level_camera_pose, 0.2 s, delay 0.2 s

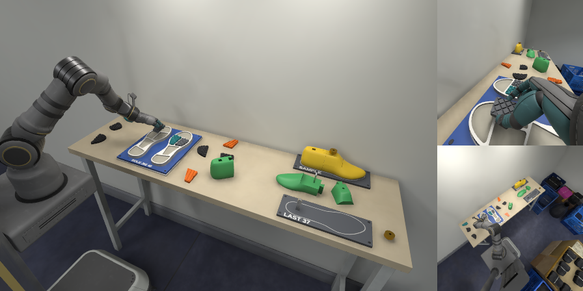R -266 591 1008, 31 79 54, 87 0 -49, 21, tips 13 14 104, 13 59 105, 6 38 52. Base. Camera 662, 0 57 82, 100 -1 0
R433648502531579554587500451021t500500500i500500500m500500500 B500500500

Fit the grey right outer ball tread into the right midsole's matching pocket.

R425653502530579554588500452006t501511498i501489498m500500501
